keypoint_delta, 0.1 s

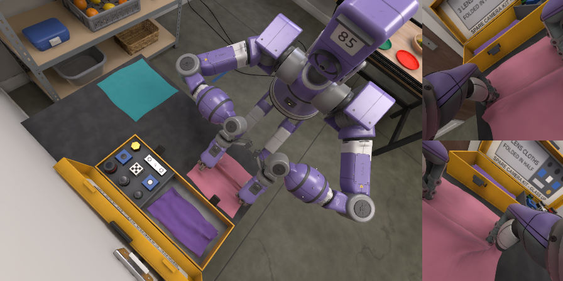R 173 847 278, 0 100 -1, -65 -1 -76, 0, tips 11 50 117, 20 38 121, 4 57 123, -13 47 121. L 300 848 164, 0 100 0, 65 0 76, 0, tips 13 -49 124, 22 -49 125, 2 -47 125, -12 -47 121. Base. Camera 1663, 19 89 41, 98 -21 0

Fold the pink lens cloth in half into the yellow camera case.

R500500500t507512495i498491495m501495498r500500500 L500503501502499500502499500t507469484i496520490m503510495r500499500 B500500500
